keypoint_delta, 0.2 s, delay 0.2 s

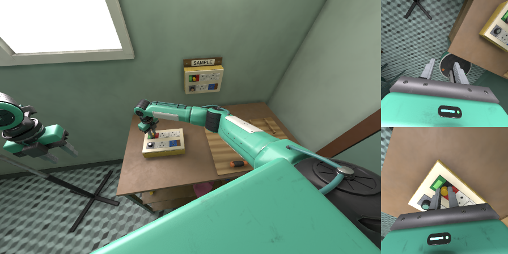R -237 630 494, 0 100 0, 55 0 83, 18. L -432 396 211, 0 100 -1, 92 1 40, 48. Base. Head -24 49. Camera 713, 0 75 66, 100 0 0

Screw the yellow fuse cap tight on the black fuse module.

R500500500489500525510500473 L500500500 E501500
